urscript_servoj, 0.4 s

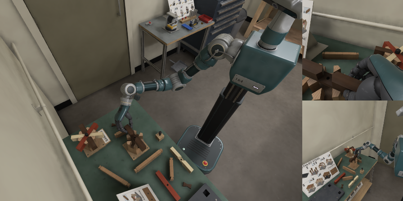R joints 8 27 29 85 59 -73 -8, 523 -392 146, 14 53 -84, 98 -19 4, 22, tips 16 27 124, 21 65 125, 4 64 125, -13 62 122, -28 61 109. Torso joints 808. Camera 814 -43 978, -51 -35 -79, -59 80 3
servoj([0.1356, 0.4650, 0.5052, 1.4853, 1.0338, -1.2821, -0.1434])
rq_move(197)
set_thumb([0.016, 0.027, 0.124])
set_index([0.021, 0.065, 0.125])
set_middle([0.004, 0.064, 0.125])
set_ring([-0.013, 0.062, 0.122])
set_little([-0.028, 0.061, 0.109])
set_torso([0.808])

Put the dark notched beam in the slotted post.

servoj([0.1288, 0.4652, 0.4849, 1.5060, 0.9946, -1.2701, -0.1314])
rq_move(237)
set_thumb([0.014, 0.059, 0.111])
set_index([0.020, 0.046, 0.118])
set_middle([0.004, 0.056, 0.122])
set_ring([-0.012, 0.055, 0.119])
